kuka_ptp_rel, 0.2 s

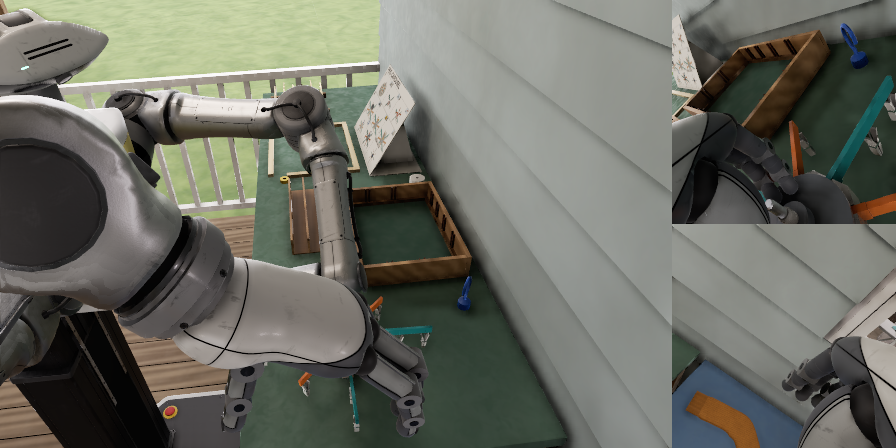R joints 6 97 44 113 99 -99 29, 443 -532 546, 0 0 -100, 100 0 0, 104, tips 9 -10 133, 25 112 135, 7 113 135, -11 113 131. L joints 101 5 -102 80 -95 94 -26, 501 -89 113, 1 1 -100, -50 -86 -2, 41, tips 14 -21 135, 26 -78 136, 7 -78 136, -11 -45 66. Torso joints 773. Base. Camera 451 -730 852, 6 80 -59, 99 -10 -4

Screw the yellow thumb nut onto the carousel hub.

L: PTP_REL {A1 0.05, A2 -0.04, A3 0.04, A4 -0.04, A5 0.05, A6 0.04, A7 -0.02}
L: GRIP(40.3)
L: SET_thumb({thumb_x 0.3, thumb_y -1.4, thumb_z -1.0})
L: SET_ring({ring_x 0.0, ring_y 1.3, ring_z 2.6})
